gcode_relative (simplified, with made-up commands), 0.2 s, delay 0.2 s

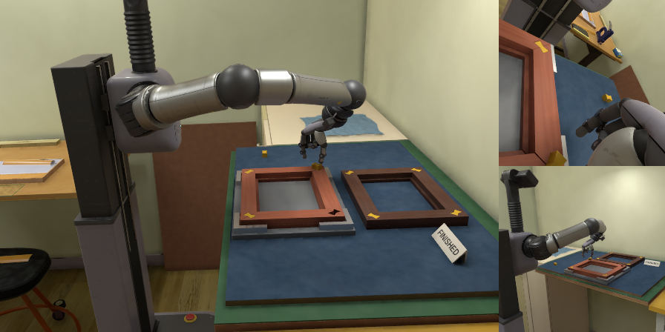R 488 -104 78, -2 -2 -100, -70 71 0, 26, tips 12 13 105, 13 66 106, 5 37 58, -8 33 53. Base. Camera 338 -1190 493, -1 93 -37, 100 0 -4

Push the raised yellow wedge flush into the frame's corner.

G91 G1 X-0.7 Y0.8 Z-0.2 A0.0 B0.0 C0.0 S28.0
